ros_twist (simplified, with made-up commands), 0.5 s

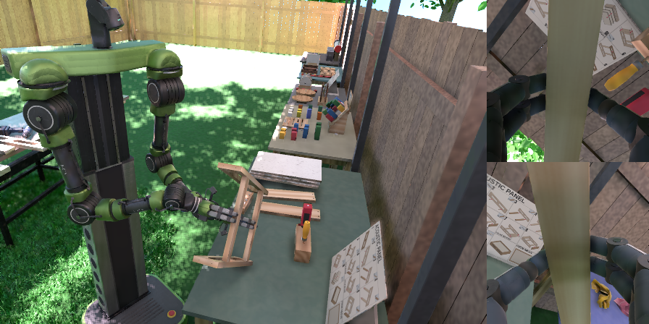R 575 148 1153, 95 32 0, 24 -72 65, 31, tips 0 -23 144, 12 25 145, -12 25 146. L 513 335 983, 95 32 0, -24 72 -65, 31, tips 0 24 143, 12 -25 146, -12 -24 146. Base. Camera 1206 -550 1867, -58 67 -46, 73 68 6

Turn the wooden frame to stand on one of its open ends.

right_twist: {linear: {x: 0.011, y: 0.068, z: 0.045}, angular: {x: -0.56, y: -0.13, z: -0.22}}
right_gripper: {position: 0.016}
right_thumb: {thumb_x: 0.000, thumb_y: 0.000, thumb_z: 0.000}
right_index: {index_x: 0.000, index_y: 0.000, index_z: 0.000}
right_middle: {middle_x: 0.000, middle_y: 0.000, middle_z: 0.000}
left_twist: {linear: {x: 0.069, y: -0.036, z: -0.042}, angular: {x: -0.55, y: -0.14, z: -0.21}}
left_gripper: {position: 0.016}
left_thumb: {thumb_x: 0.000, thumb_y: 0.000, thumb_z: 0.000}
left_index: {index_x: 0.000, index_y: 0.000, index_z: 0.000}
left_middle: {middle_x: 0.000, middle_y: 0.000, middle_z: 0.000}
cmd_vel: {linear: {x: 0.000, y: 0.000}, angular: {z: 0.000}}
